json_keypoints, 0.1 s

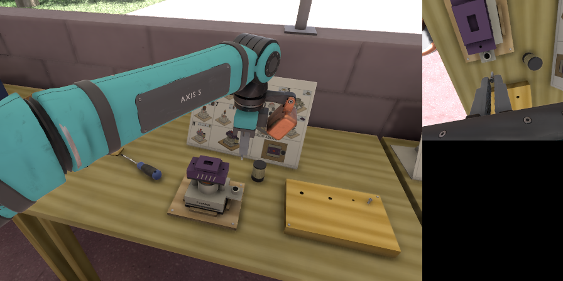R 610 -200 1052, 0 -1 -100, 99 17 0, 8. Camera 138 -315 1434, 73 32 -60, 41 -91 1
{"arm": {"points": [609.6, -198.9, 1171.7, 596.2, -202.5, 1051.7, 623.4, -197.8, 1051.7]}}

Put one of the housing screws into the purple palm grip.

{"arm": {"points": [593.3, -158.4, 1164.3, 583.3, -160.5, 1044.3, 603.3, -157.0, 1044.3]}}
